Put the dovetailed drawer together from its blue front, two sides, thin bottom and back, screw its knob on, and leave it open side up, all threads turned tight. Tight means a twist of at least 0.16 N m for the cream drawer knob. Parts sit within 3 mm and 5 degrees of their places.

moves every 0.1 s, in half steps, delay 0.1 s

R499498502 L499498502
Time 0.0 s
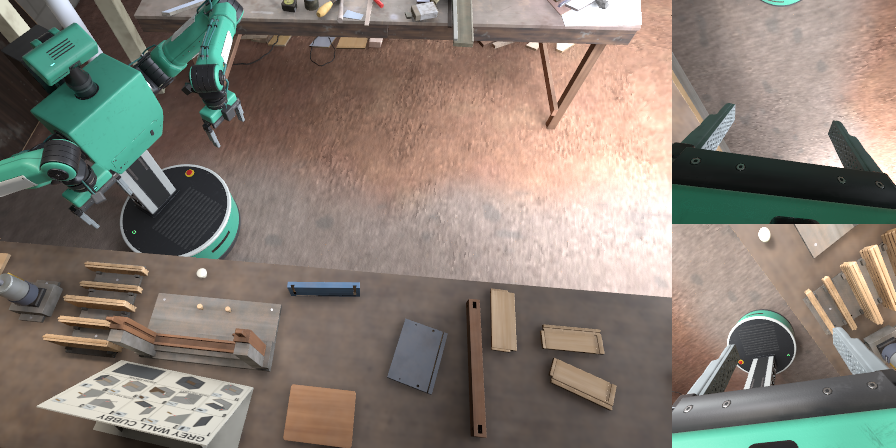C561 R336734391500600500447500415110e245699380 L402750468500600501553499585110e395708560

R499494502 L499494502
R497486503e506488499 L499486502e503490497
R497474503e503474500 L497474503e501476498
R497462503e503464500 L497464503e501464498
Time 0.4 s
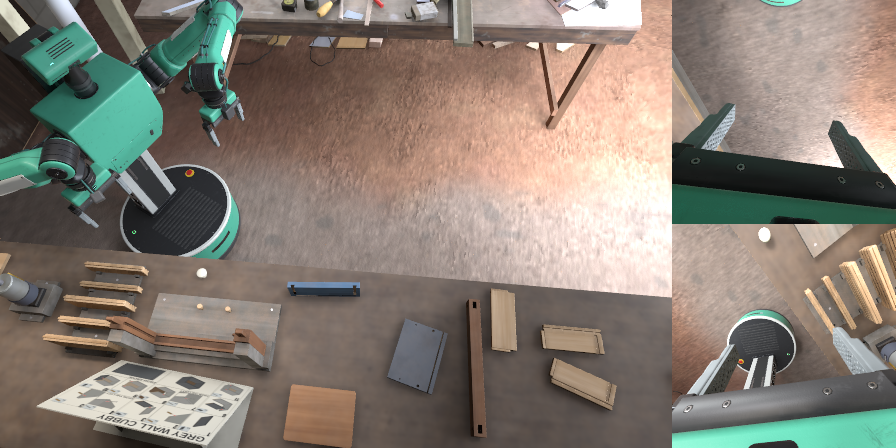C561 R336732391500600500447500415110e245698380 L402748468500600501553499585110e395707560

R497452503e506458499 L499454504e501460496
R499444502e507454501 L500442503e499456494
R500448503e507456501 L499448502e501458496
R500456503e506458499 L499456502e501460496
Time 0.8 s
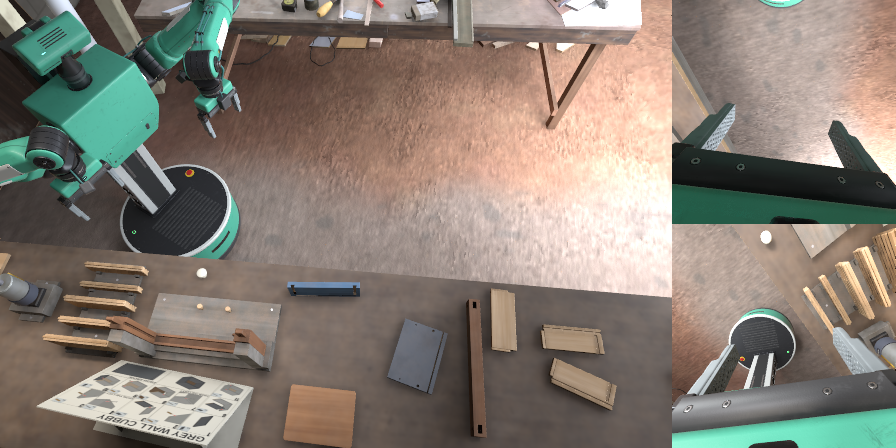C561 R336722391500600500447500415110e245689380 L402737469500600501553499585110e395698560

R499458502e506458499 L499460502e501460496
R499456502e504458501 L499458502e501460496
R497456503e504460501 L497456503e501460496
R497458503e504460498 L497458503e503462497
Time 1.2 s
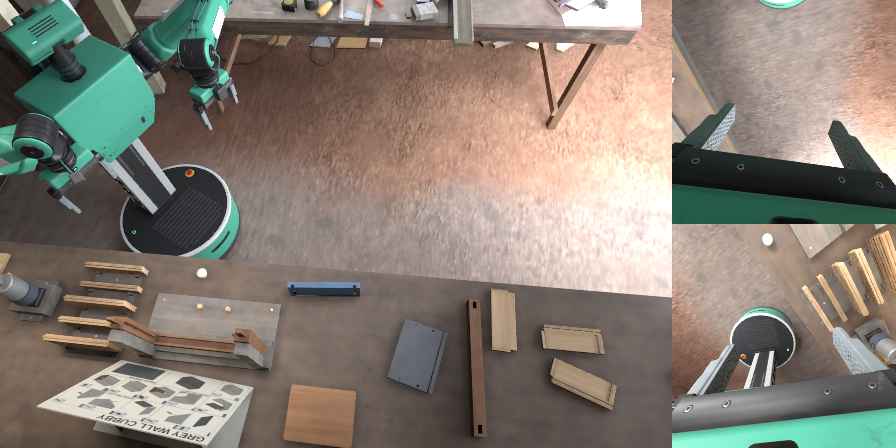C561 R336713391500600500447500415110e246680380 L402728468500600501553499585110e395689560

R499460502e504460498 L499458502e503462497
R499458502e506458499 L500458503e503460497
R500454503e506456499 L500456503e500458497
R499454504e506458499 L497456503e501460496
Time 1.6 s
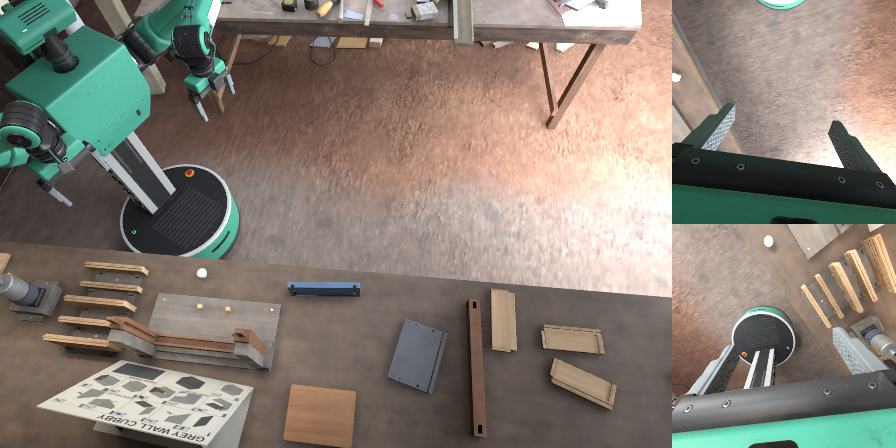C561 R336704391500600500447500415110e246671380 L402719468500600501553499585110e395680560

R497458503e506460499 L497456503e501460496
R499458502e506460499 L499458502e501462496
R499458502e506460499 L499458502e503462497
R497464503e504460498 L499466502e503464497
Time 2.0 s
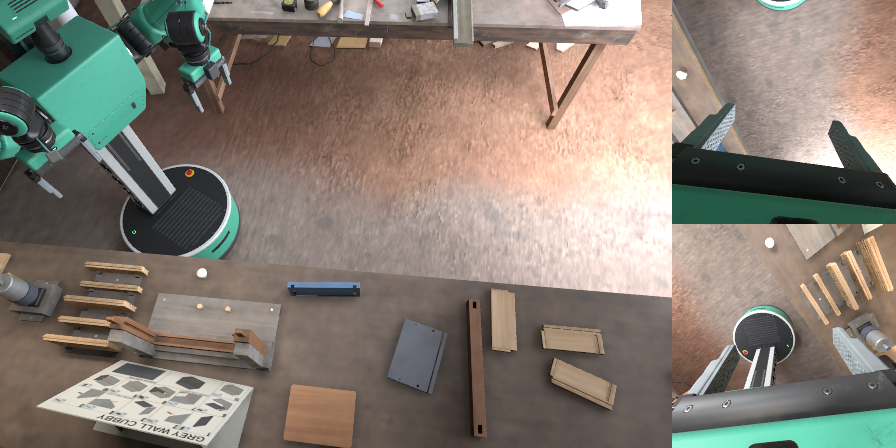C561 R336696391500600500447500415110e246662380 L402711468500600501553499585110e395671560

R497476503e503466497 L497476503e504470498
R499488502 L497488503e504486498
hold
hold
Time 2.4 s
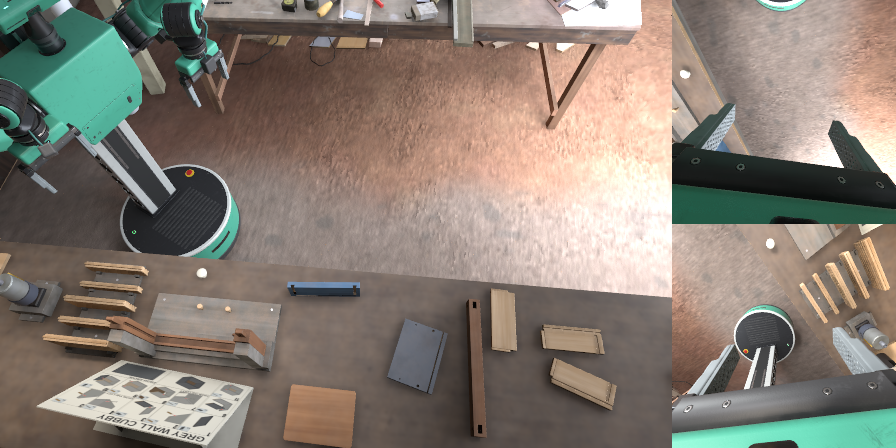C561 R336691391500600500447500415110e245655380 L402706469500600501553499585110e395664560

hold
hold
hold
B501502499
B503505497
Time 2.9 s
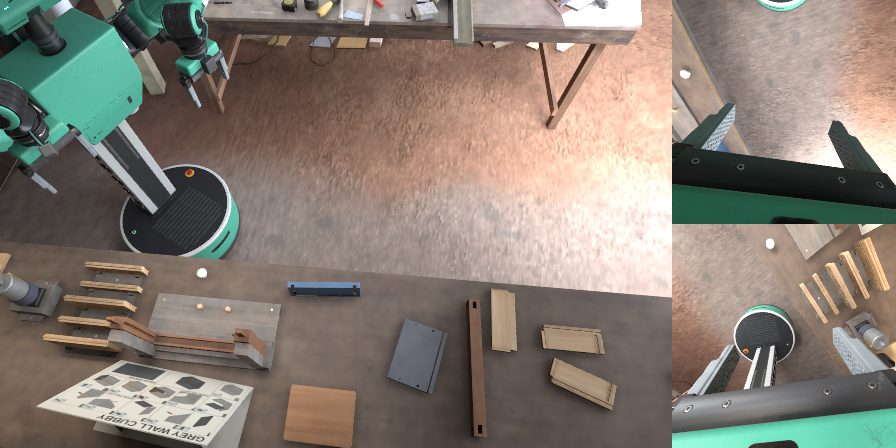C561 R336691391500600500447500415110e245656380 L402706468500600501553499585110e395664560

B506508494
B509512491
B511516489
L502500504 B514520486
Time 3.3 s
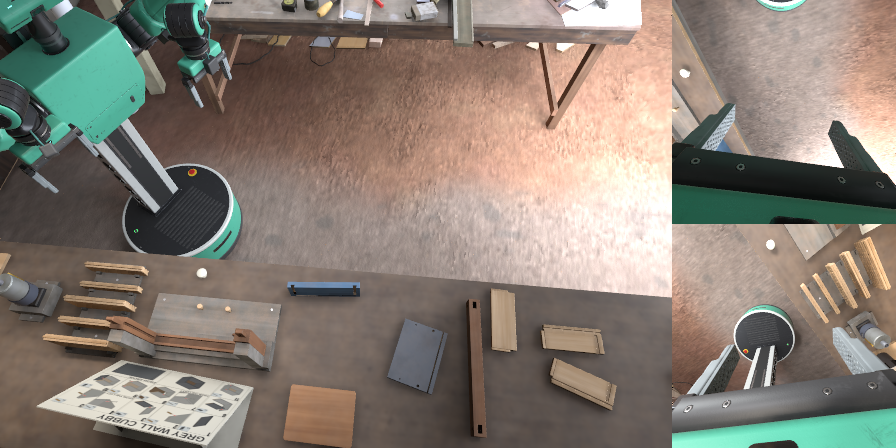C561 R337691392500600500446500416110e247656382 L404706468500600501555499584110e400665559

B516523484
B519526481
R499498504 B521529479
B523532477
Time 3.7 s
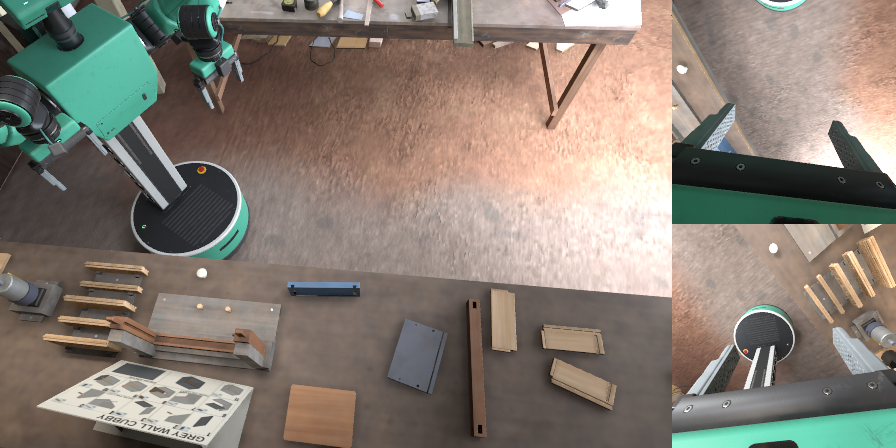C561 R342691393500600500442500418110e251656387 L413706466500600501558499581110e412665557

B526535475
B528538472
B530541470
B532544468
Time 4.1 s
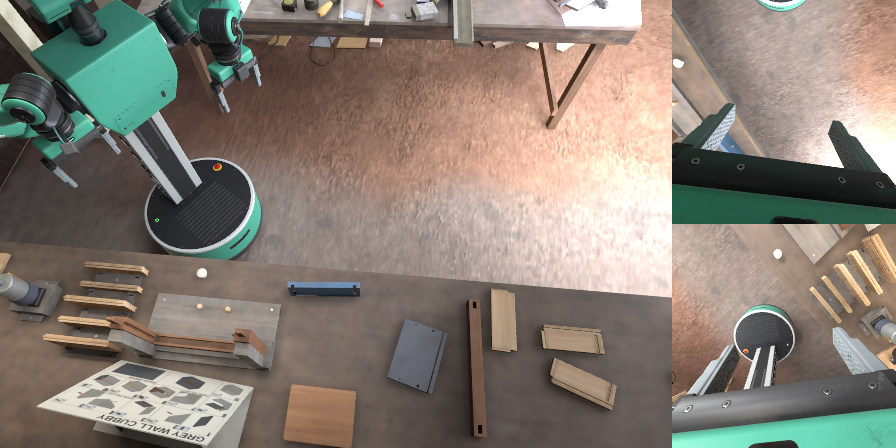C561 R350691394500600500436500423110e259656395 L426706461500600501564499576110e432665553

B534546467
R500498503 B535548465
B537550464
B539552462
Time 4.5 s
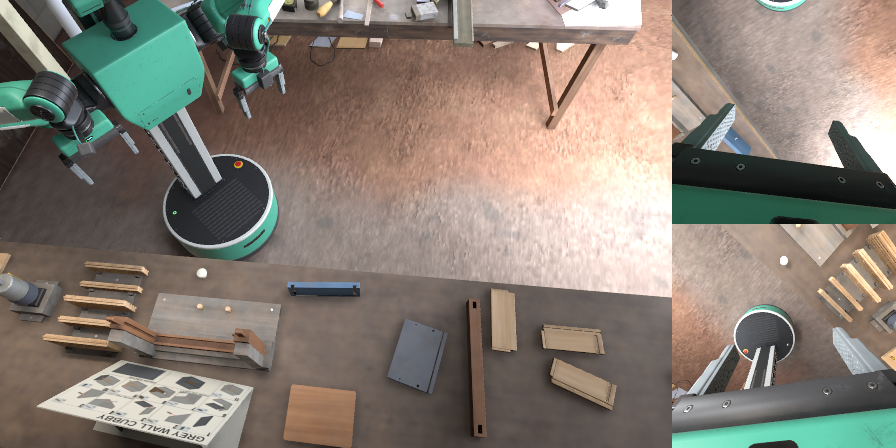C561 R360691395500600500429500430110e270656405 L443706454500600501572499570110e458665544

B541555460
B542556459
B543558458
B544559457
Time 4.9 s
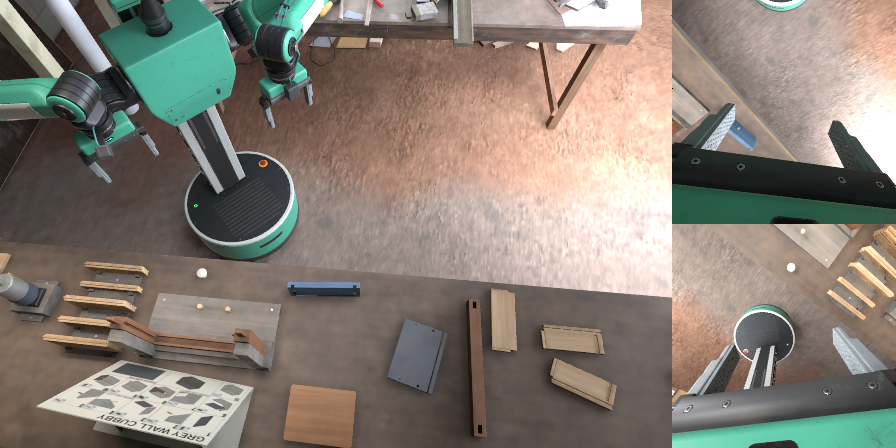C561 R372691395500600500421500439110e284656415 L461706444500600501579499561110e487665531

B544559457
B545560456
B546561455
B546560456
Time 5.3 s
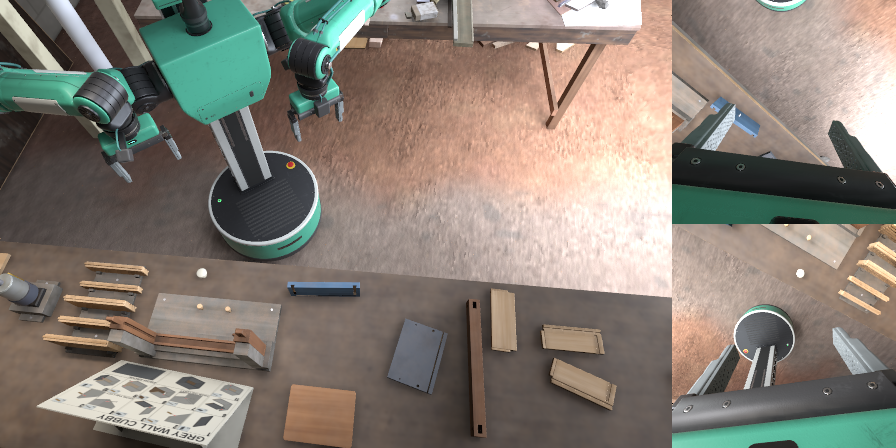C561 R386691393500600500414500450110e300656425 L480706430501600501587499550110e517665513

B546561456
B546562455
B545560456
B546560456
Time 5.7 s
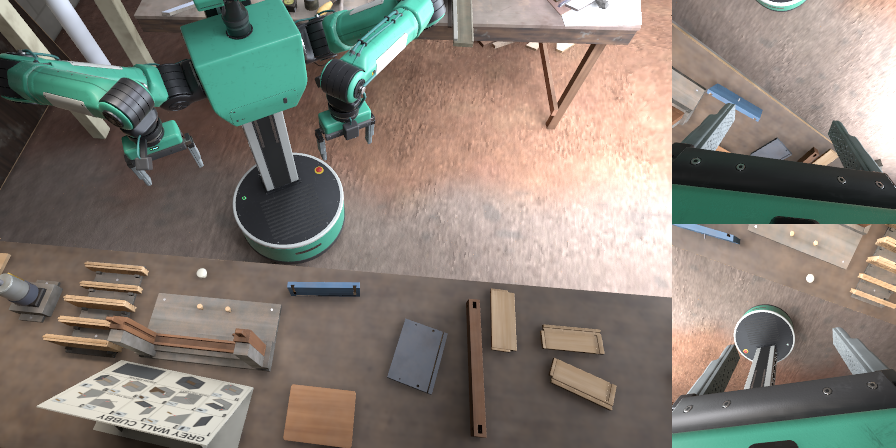C561 R399691388500600500408500461110e319656432 L498706413501600501593499538110e545665491

B545559457
B544559457
B542557458
B542556459
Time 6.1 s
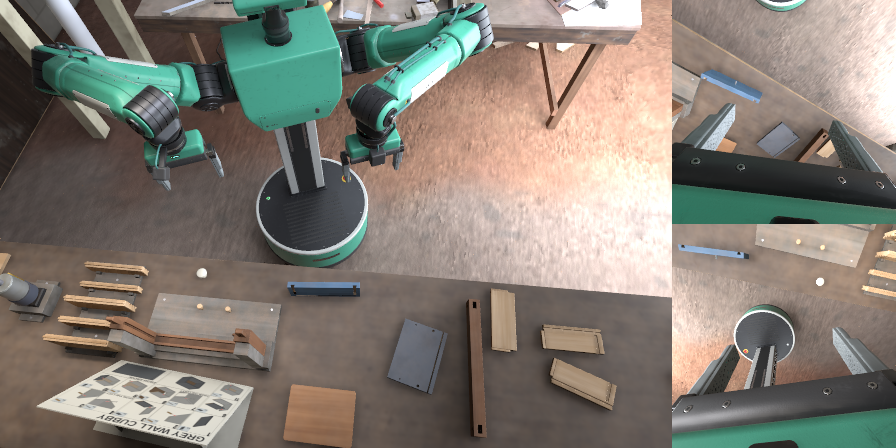C561 R412691383500600500403500474110e337656436 L512706394501600501597499525110e570665465

B541555460
B540554461
B538551463
B536549465
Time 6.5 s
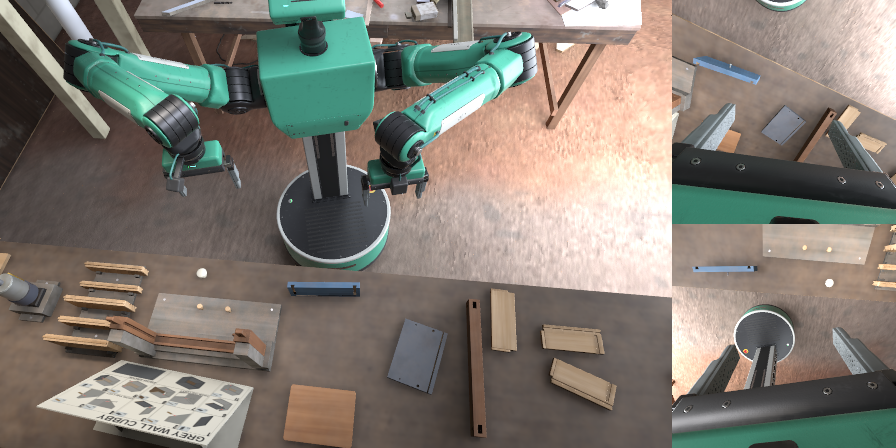C561 R422691376500600500401500486110e355656439 L523706375501600501599499514110e589665439

B535547466
B533544467
B530541470
B528539472
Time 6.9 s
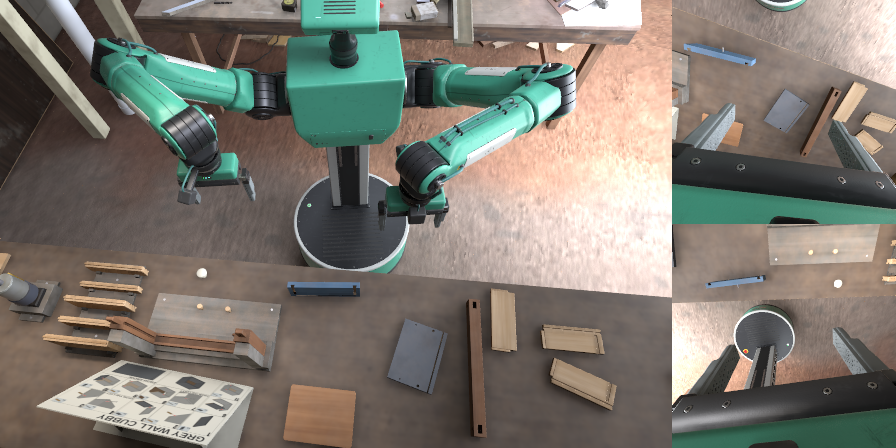C561 R431691370500600500400500496110e370656439 L531706358501600500600499503110e603664415

B526536474
B524533476
B522530478
B519527481
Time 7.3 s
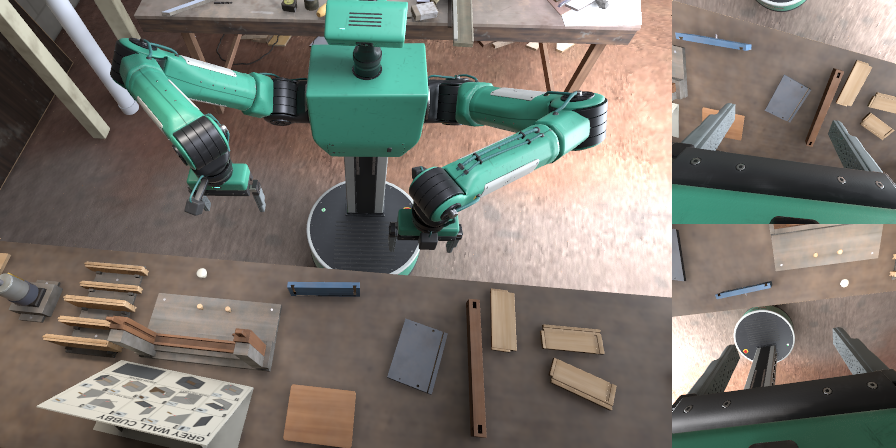C561 R437691364500600500400500504110e382656438 L536706345501600500600499495110e612664395

B517524483
B514520486
B512517488
B509514490
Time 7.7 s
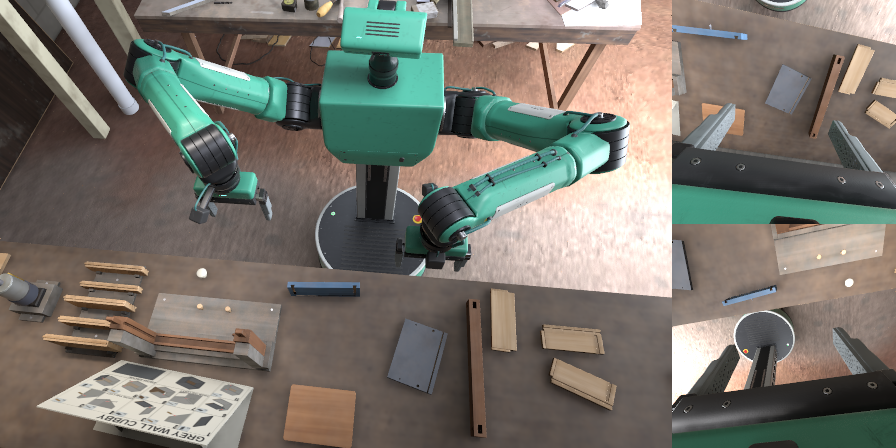C561 R440691360500600500400500509110e389656436 L539706335501600500600499490110e617664382

B507509493
B504505496
hold
hold
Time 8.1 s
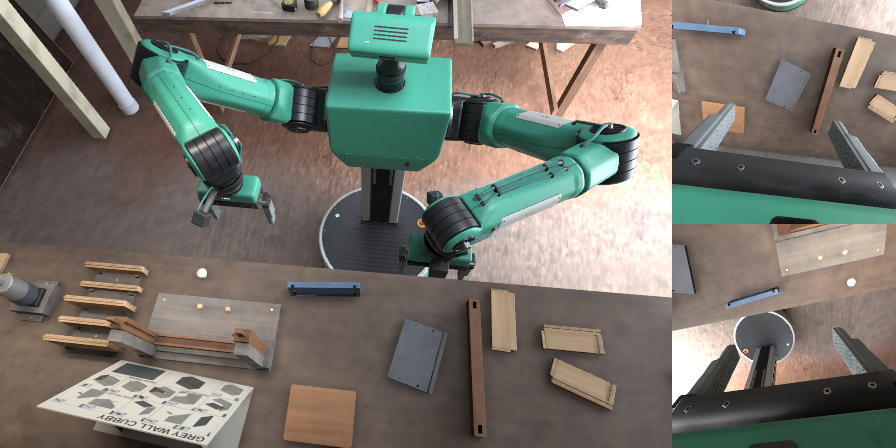C561 R442691358500600500401500511110e392656436 L540706332501600500599499488110e619664377

hold
hold
hold
L537532489500522500479
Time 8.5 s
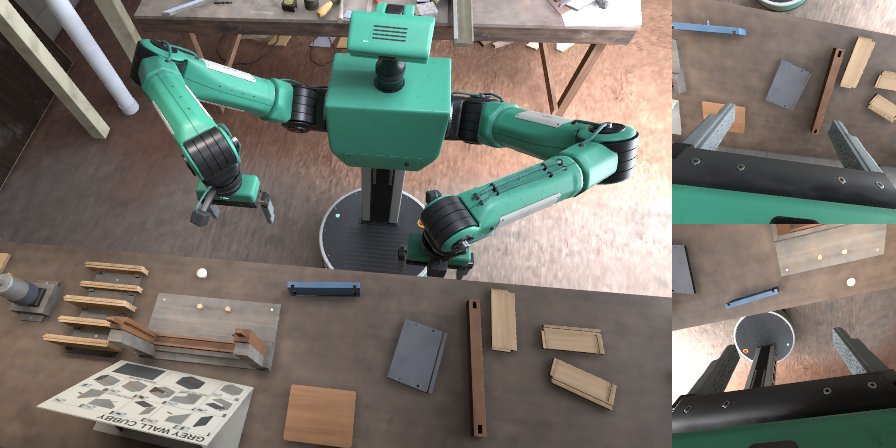C561 R441691359500600500401500511110e392656436 L539706332501600500599499488110e619664377

L570564477500542500500
L592578469500546500500e571560496
L595576469500542500500e567556503
L594574471500540500500e565558506
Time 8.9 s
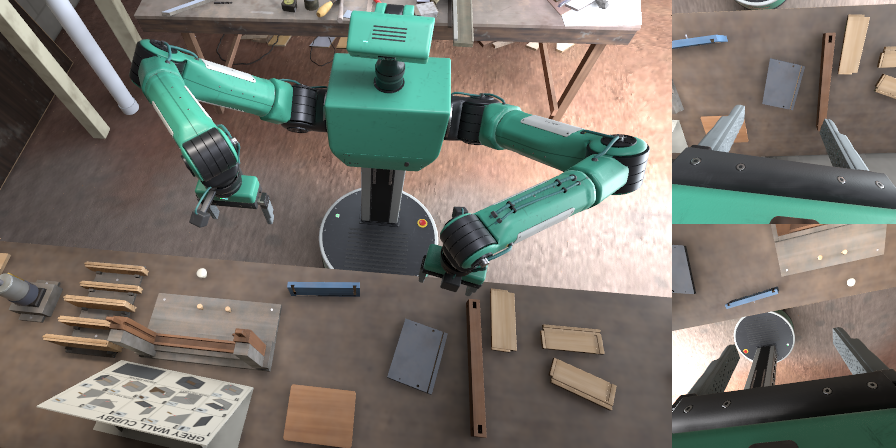C561 R441691358500600500401500511110e392656436 L551717327501600500594499465089e629673376

L591572471500538500500e561560508
L592572469500538500500e557556513
L593572468500538500500e551552516
L595570466497538500500e547552515
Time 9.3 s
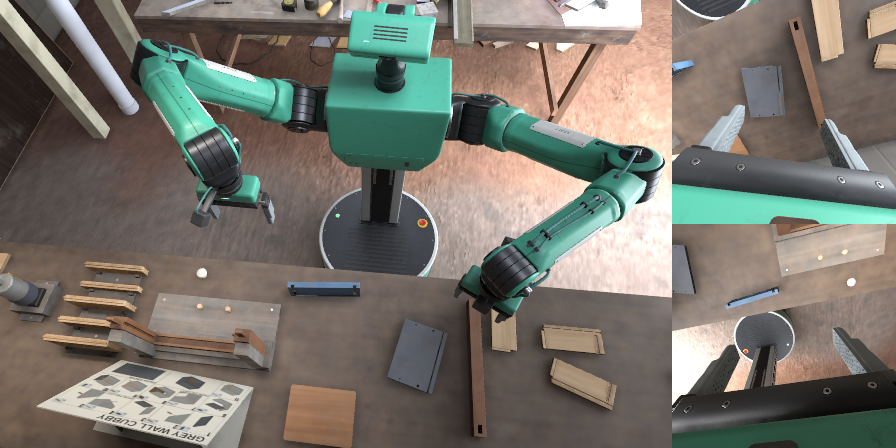C561 R442691359500600500401500511110e392656436 L571734321500600501579500439089e643685378

L596566468497538500500e543548517
L598566469498540499500e537542518
L596566468498540499500
L597564466500538500500
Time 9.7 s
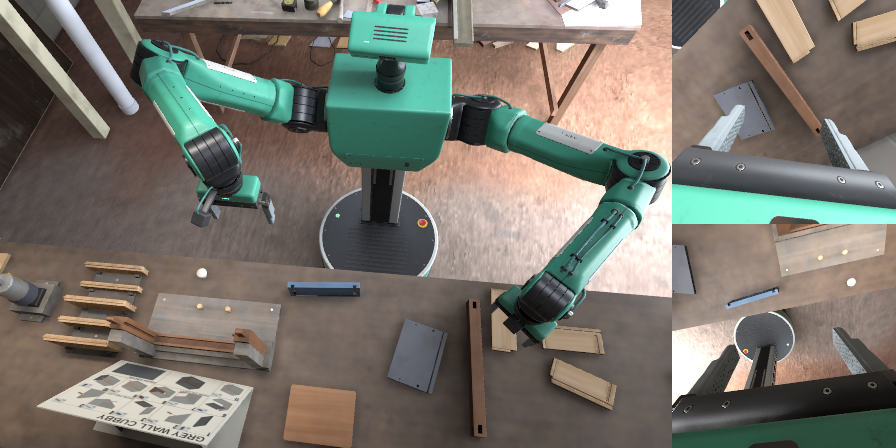C561 R442691359500600500401500511110e393656436 L592749314500600500559500419089e654696383

L597564466500538500500
L597562466498540499500e518532510
L597560466498540499500e512526507
L600560466498542499500e509526505
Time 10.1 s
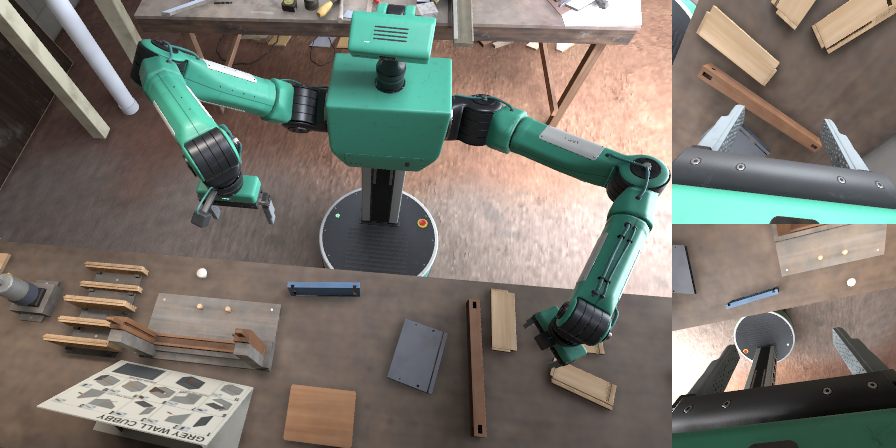C561 R442691358500600500401500511110e393656436 L613763306500600501533501406089e659704386

L600560466498542499500
L597558466498542499500
L597560466498542499500
L600560466497542500500
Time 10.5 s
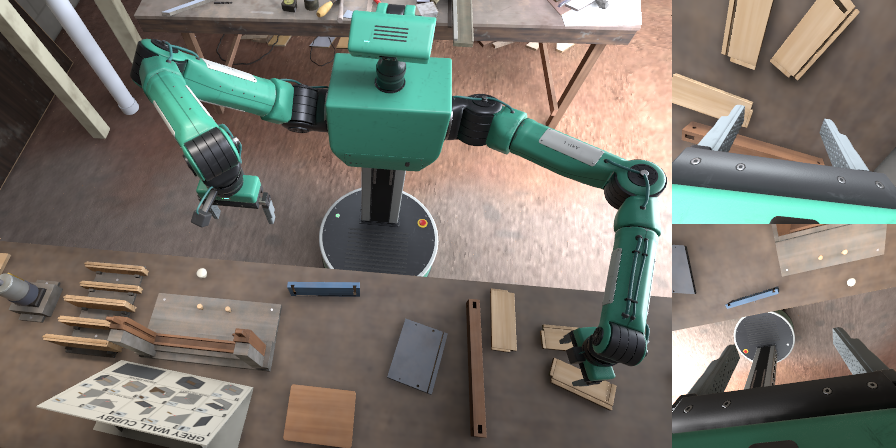C561 R442691359500600500401500511110e393656436 L635777298500600501503501400089e661711387

L597562466497544500500e482534475
L591568468498546499500e471534466
L579576469498544499500e463544460
L549584481498530499500e465550464
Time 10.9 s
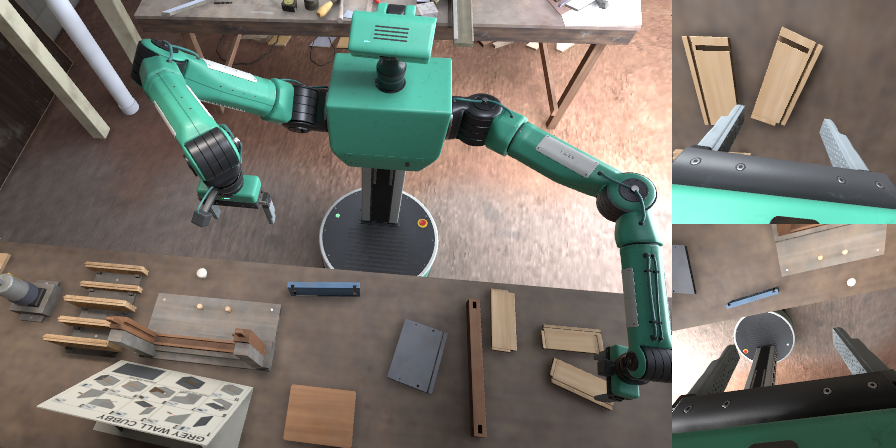C561 R442691359500600500401500511110e393656436 L656791291500600501471501404089e658718382

L519582492498516499500
L500550500
L496514502498502499500
hold
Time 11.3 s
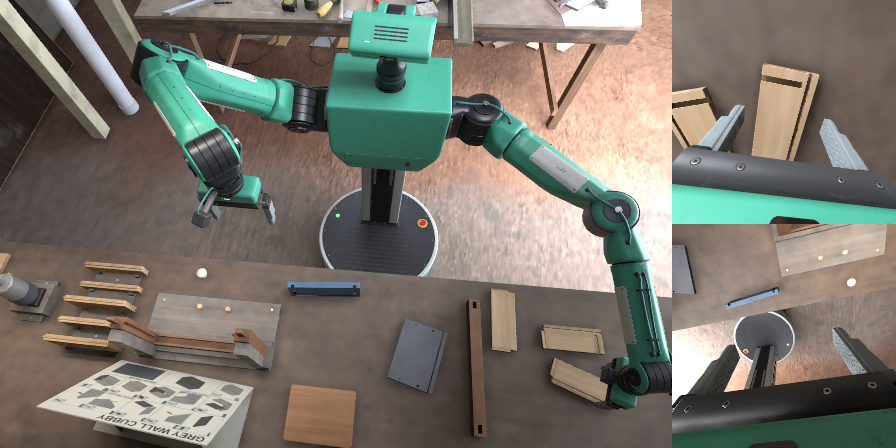C561 R442691358500600500401500511110e392655436 L663807289500600501457501410089e653727378

hold
hold
hold
L497494503
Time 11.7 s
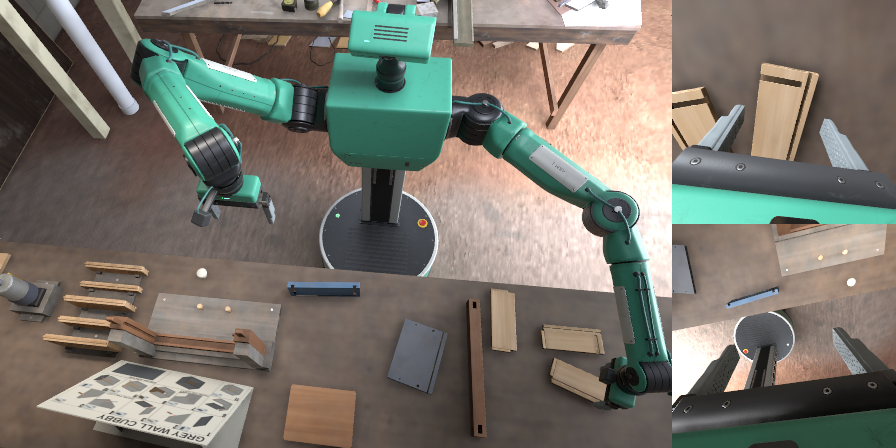C561 R442691359500600500401500511110e392655436 L663807289500600500456501410089e653727378

hold
L497494503
hold
hold
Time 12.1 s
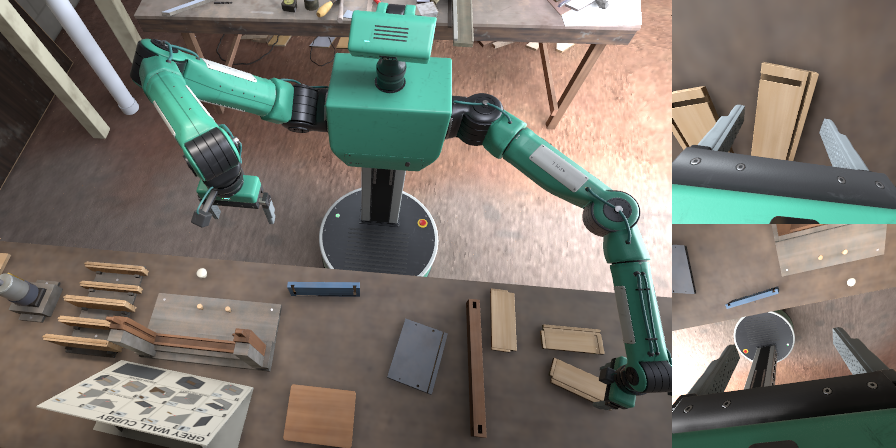C561 R442691359500600500401500511110e392655436 L663807289500600500456500410089e654726378

hold
L495512506
L492528509
L495538509499502502500
L498538506
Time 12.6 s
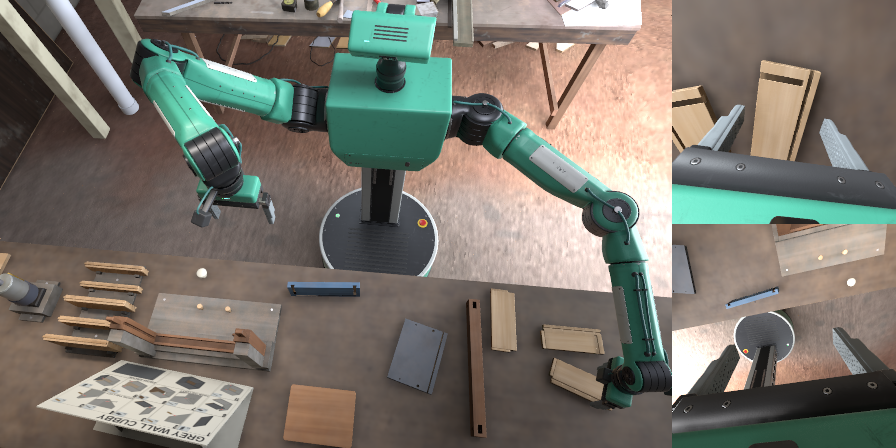C561 R442691359500600500401500511110e392655436 L662810289500600500456500410089e654728378

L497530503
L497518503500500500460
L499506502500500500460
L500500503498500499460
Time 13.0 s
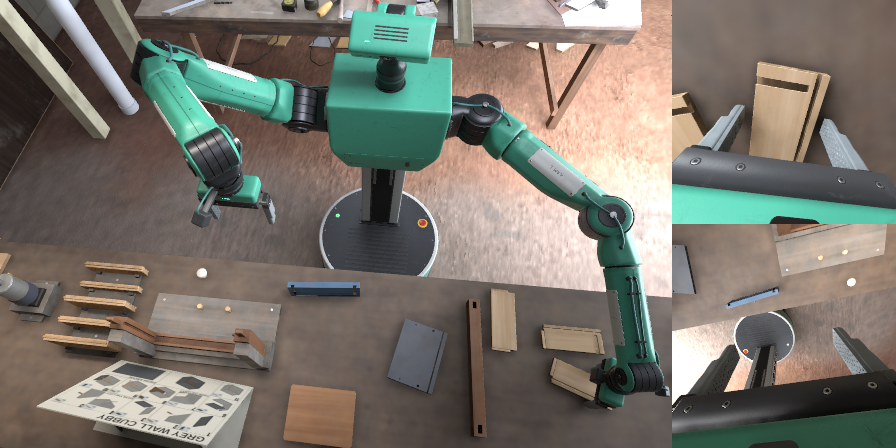C561 R442691358500600500401500511110e392655436 L662816290499600500455500411089e653731378

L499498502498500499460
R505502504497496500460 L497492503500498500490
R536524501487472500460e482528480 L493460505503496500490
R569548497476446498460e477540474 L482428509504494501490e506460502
